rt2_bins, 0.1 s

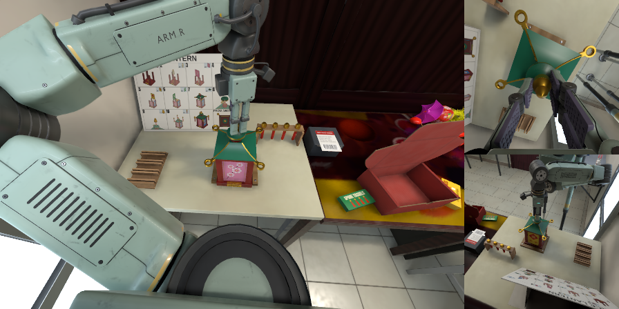R 587 19 242, 0 1 -100, -92 -39 0, 25. Base. Camera 232 5 547, 63 4 -78, 7 -100 0

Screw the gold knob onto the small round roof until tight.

0 129 128 127 128 128 128 233 128 128 128
